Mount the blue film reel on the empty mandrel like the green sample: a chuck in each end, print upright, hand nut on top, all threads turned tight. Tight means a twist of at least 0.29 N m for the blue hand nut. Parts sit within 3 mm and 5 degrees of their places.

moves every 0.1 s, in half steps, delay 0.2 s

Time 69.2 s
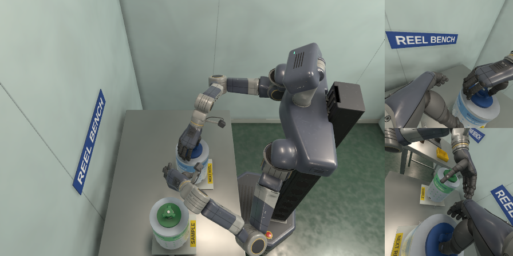C553 R500760409500600500448500415070t512501624i521586626m504587625r487587622l473589609e532743499 L490752383524570567594500465096t515514622i521393623m504392624r488393621l472396603e555770319

R452500524499486502500t497508500
R471500549499488502500t495505500
R496500564500488500500t494502500
R527500558500486500500t495498500
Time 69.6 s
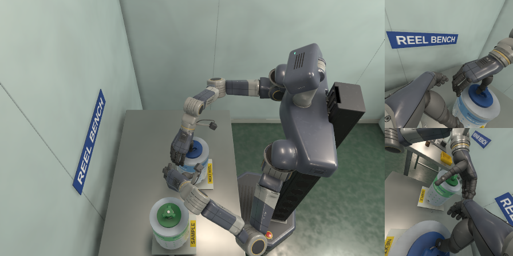C553 R491760405500600500457500410063t521508624i521586626m504587625r487587622l473589609e531741493 L490752383524570567594500465096t515514622i521393623m504392624r488393621l472396603e555770319

R550500540500486500500t497495500e518512542
R562500510500486500500t499494500
R561500480500486500500t501493500
R542500455500486500500t503495501
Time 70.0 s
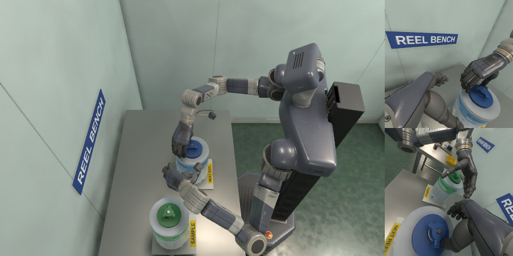C553 R494760416500600500466500406059t512512624i521586626m504587625r487587622l473589609e534744502 L490752383525570567594500465096t515514622i521393623m504392624r488393621l472396603e555770319

R519500443500486500500t505498501
R490500448500486500500t506502501
R465500461500488500500t504506501
R447498489t500508500
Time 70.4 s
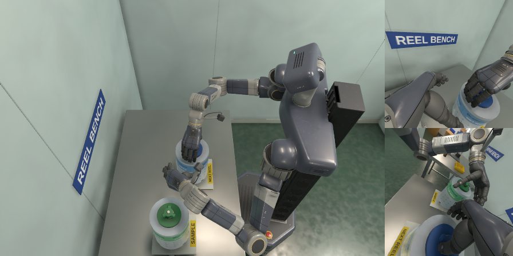C553 R503761407500600501478501402071t514500624i521586626m504587625r487587622l473589609e532744495 L490752383524570567594500465096t515514622i521393623m504392624r488393621l472396603e555770319

R444500517t496507500
R458500545t494504500e504496520
R479500563t493501500e510502539
R511500563t494497500
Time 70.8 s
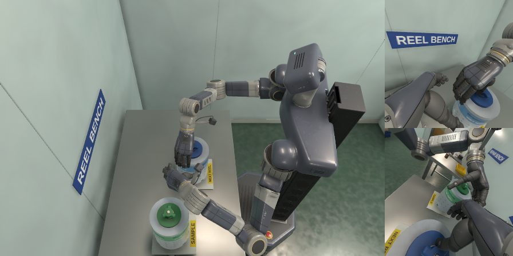C553 R494761404500600501482501402062t520509625i521586626m504587625r487587622l473589609e530742491 L490752383524570567594500465096t515514622i521393623m504392624r488393621l472396603e555770319

R534500549t497495499
R526498530t499494500
R506498515t501494500
R496498518t502495500
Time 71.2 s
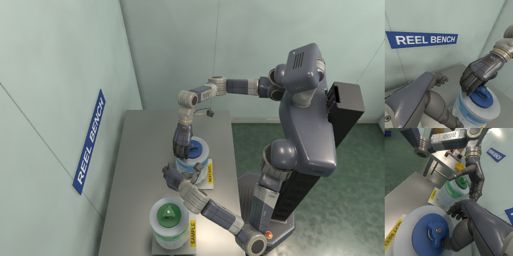C553 R495761416500600500482500402060t512512624i521586626m504587625r487587622l473589609e533744500 L490752383525570567594500465096t515514622i521393623m504392624r488393621l472396603e555770319

R499500527t503497500
R520500521t502500500
R540498507t502501500
R532498500
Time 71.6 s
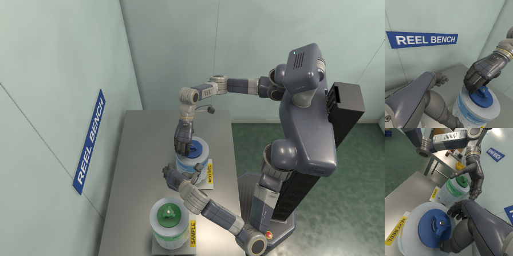C553 R495761420500600501482501402066t513506624i521586626m504587625r487587622l473589609e534745503 L490752383524570567594500465096t515514622i521393623m504392624r488393621l472396603e555770319

Rt501501500
hold
R502498501
Rt500504500i500496500m500496500r501496500l499496500
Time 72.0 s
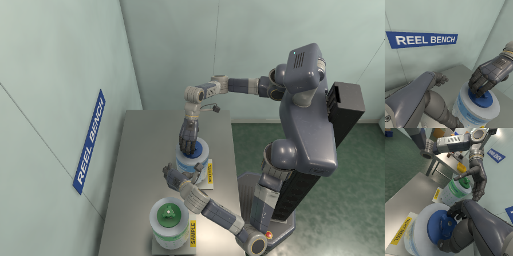C553 R500761421500600501482500402065t515507624i521586626m504587625r487587622l473589609e536747505 L490752383524570567594500465096t515514622i521393623m504392624r488393621l472396603e555770319

Rt500505500m500495500r501495500l499495500
Rt500505500i500496500r500495500
Rt500505500i500495500m500495500r500495500l500496500
Rt500504500i500495500m500495500r500495500l500495500
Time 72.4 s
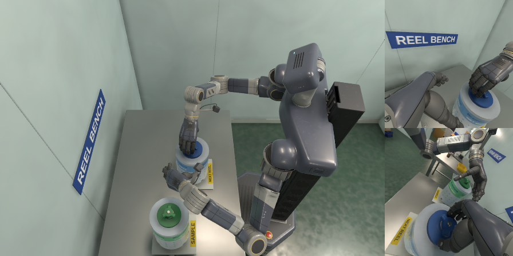C553 R500761420500600501482501402059t515510624i521584626m504584625r488584622l473585609e536747504 L490752383524570567594500465096t515514622i521393623m504392624r488393621l472396603e555770319

Rt500504500i500495500m500495500r500495500l500495500
Rt500504500i500495500m500495500r500495500l500495500
Rt500504500i500495500m500495500r500495500l500495500
Rt500499500i500494500m500495500r500495500l500495500
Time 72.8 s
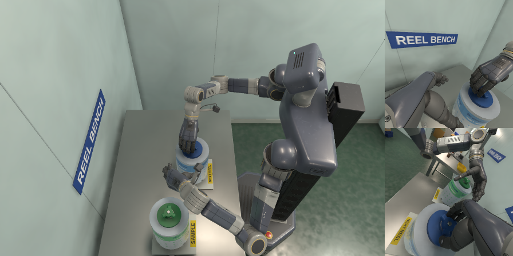C553 R500761420500600501482501402048t515514624i521578626m504578625r488578622l472579609e536747504 L490752383524570567594500465096t515514622i521393623m504392624r488393621l472396603e555770319

Ri500494500m500501500r500499500l500495500
Ri500497500m500501500r500501500l500495500
Rt501514498i500495499m500497499r500498499l500497500
Rt502526495i500488497m500493498r500496499
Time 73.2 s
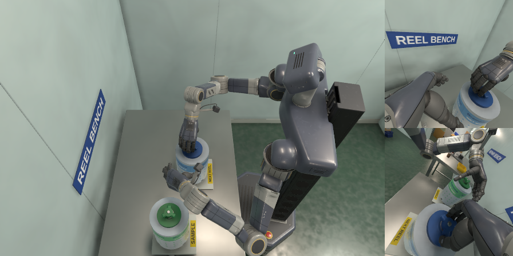C553 R500761420500600500482500402045t515514624i521572626m504575625r487574622l472573609e536747504 L490752383524570567594500465096t515514622i521393623m504392624r488393621l472396603e555770319

Rt503535491i500482495m500490498r500495499
R502500501498506499500t502532491
R503498499500534500500t503533491i499480495m500489498r501495499l500498500e505494516
R504498499500566500500m500489497
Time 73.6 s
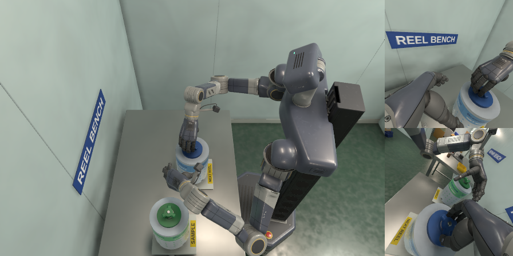C553 R500761421500600501482500402040t515518624i521572626m504574625r487574621l472571609e536747504 L490752383524570567594500465096t515514622i521393623m504392624r488393621l472396603e555770319

R505500497500582500500i499481495
R503500497500584500500t504530492i499483495m500490497
R503500499500584500500t508533491
R501500498499586502500t511534490i498484495m499488497
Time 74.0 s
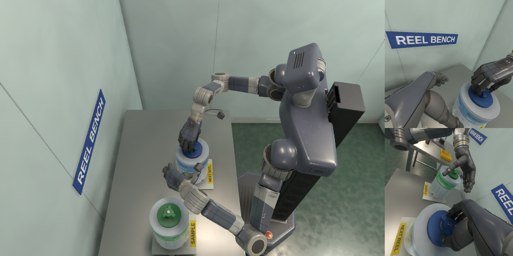C553 R501761420500600500445500417040t512517624i522570626m505574625r487574621l473569609e536746507 L490752383524570567594500465096t515514622i521393623m504392624r488393621l472396603e555770319

R501500498500588500500t515535490r500495499
R501498498500582500500e474472445
R501498498500564500500
R503498499499546502500
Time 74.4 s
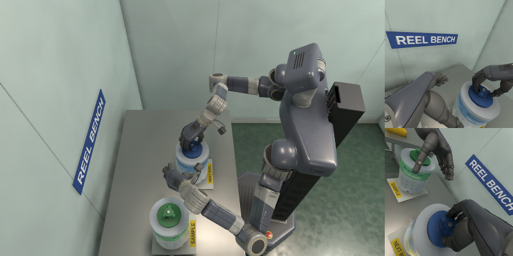C553 R501761419500600500407500465040t510517624i521570625m505575625r487574621l473569609e533742500 L490752383524570567594500465096t515514622i521393623m504392624r488393621l472396603e555770319

R502498501500534500500t517535490e490478473
R501498503500528500500e491466482
R501498503500518500500t521535490m498487496
hold
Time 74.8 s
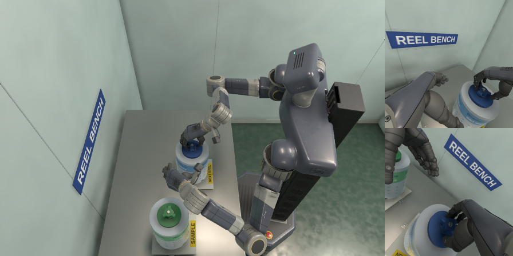C553 R500761419500600500400500499040t506517624i521569625m506576626r487575622l473569609e529737492 L490752383525570567594500465096t515514622i521393623m504392624r488393621l472396603e555770319

Rt523536489
R502498501500506500500
Rt517528494i499488497m498490497r500496499
R502498501t506510499i499496499m499497499r500499500
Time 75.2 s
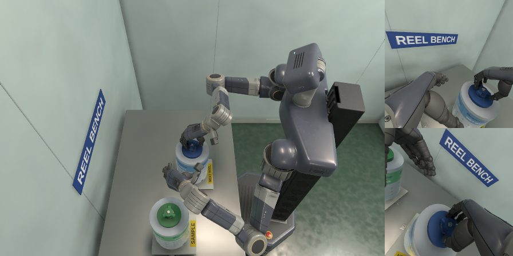C553 R500761419500600500400500505040t508517624i521569625m506575626r487574621l473569609e529735492 L490752383524570567594500465096t515514622i521393623m504392624r488393621l472396603e555770319

Rt499499500i500501500m500501500r500501500l500501500
Rt499498500i500502500m500502500r500503500l500503500
Rt500497500i500503500m500504500r500504500l500504500
Rt501497500i500504500m500505500r500505500l500505500
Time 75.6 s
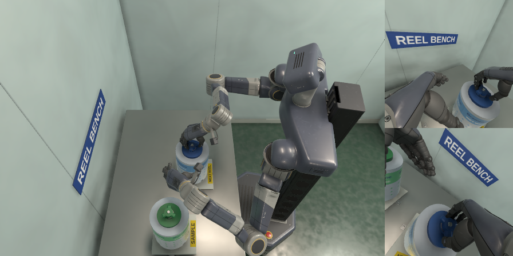C553 R500761419500600500400500506043t508516624i521570625m506576626r487575622l473569609e529735491 L490752383525570567594500465096t515514622i521393623m504392624r488393621l472396603e555770319

Rt505491500i500512500m499512500r501511500l500513500
Rt506494500m499508500r501507500
Rt506497500m498503500r501504500
Rt503501500m499498500l500504500
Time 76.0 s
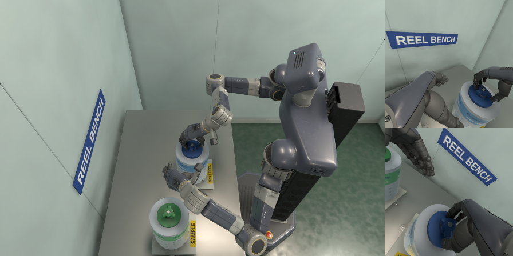C553 R500761419500600500400500507053t508511624i521576625m506582626r487581622l473576610e529735491 L490752383524570567594500465096t515514622i521393623m504392624r488393621l472396603e555770319

R504496501t502502500m499497500l500503500
R504476501e497468503
R503456503497500501500e497442508
R506452513492498506500e504450531
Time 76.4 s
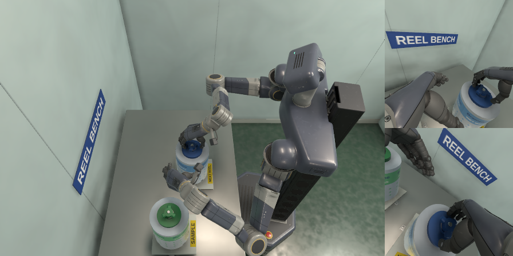C553 R500761419500600500400500507061t514508624i521584625m505585626r488585622l472586609e529735491 L490752383524570567594500465096t515514622i521393623m504392624r488393621l472396603e555770319

R516460528484494511500e514472559
R534472556477490513500e532504593
R550478578474490515500e549534618
R564476580473494516500e558542604
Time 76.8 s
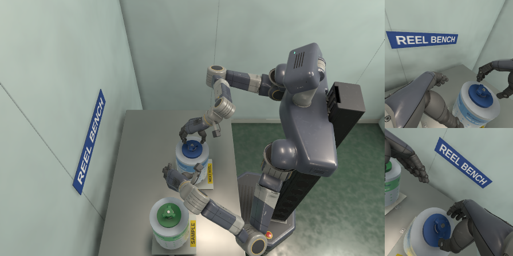C553 R501752421496600494400496506060t515509624i521584625m504584626r488585622l473587609e530725498 L490752383524570567594500465096t515514622i521393623m504392624r488393621l472396603e555770319

R570472568478498516500e556538586
R561476552484500511500e547528560
R545484536487502506500
R525494521492500504500
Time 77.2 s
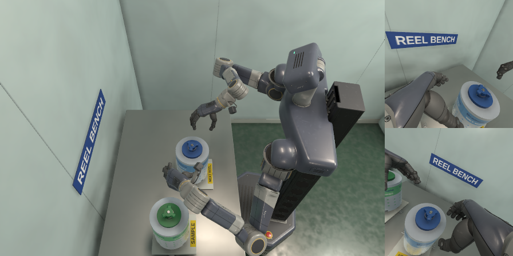C553 R514746436484596475401484502060t515509624i521584625m504584626r488585622l473587609e541732520 L490752383524570567594500465096t515514622i521393623m504392624r488393621l472396603e555770319

R508498507
hold
hold
hold
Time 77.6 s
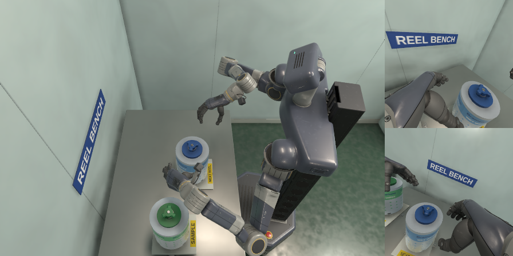C553 R519744441481593469402481504060t515509624i521584625m504584626r488585622l473587609e547736526 L490752383524570567594500465096t515514622i521393623m504392624r488393621l472396603e555770319

hold
hold
hold
hold
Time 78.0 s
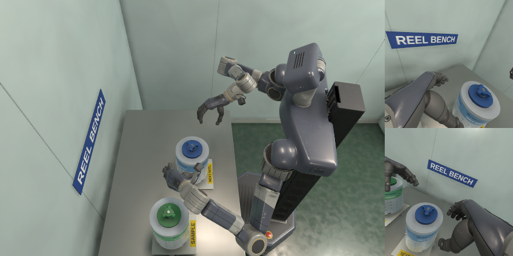C553 R519744441481593469402481504060t515509624i521584625m504584626r488585622l473587609e546736526 L490752383524570567594500465096t515514622i521393623m504392624r488393621l472396603e555770319

hold
hold
hold
hold
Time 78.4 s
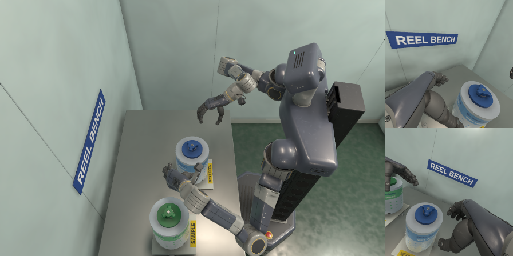C553 R519744441481593469402481504060t515509624i521584625m504584626r488585622l473587609e546736526 L490752383524570567594500465096t515514622i521393623m504392624r488393621l472396603e555770319

hold
hold
hold
hold
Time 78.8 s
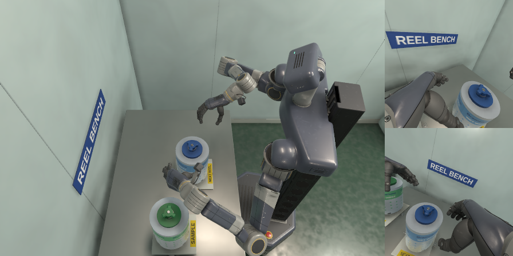C553 R519744441481593469402481504060t515509624i521584625m504584626r488585622l473587609e546736526 L490752383524570567594500465096t515514622i521393623m504392624r488393621l472396603e555770319

done
